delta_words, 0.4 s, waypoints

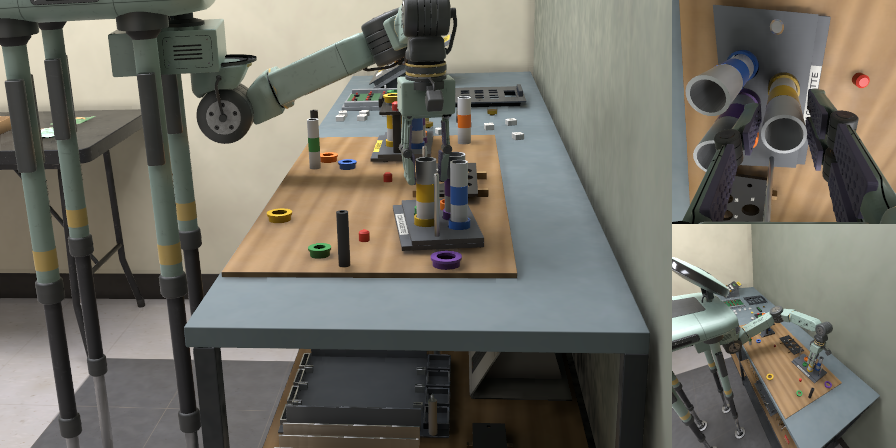R 127 383 1432, -1 100 1, -100 -1 -8, 40. Base. Camera 502, -1 31 95, 100 5 0

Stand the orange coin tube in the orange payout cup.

R up 52 away 1 tipaway 0 open 4 B500500500
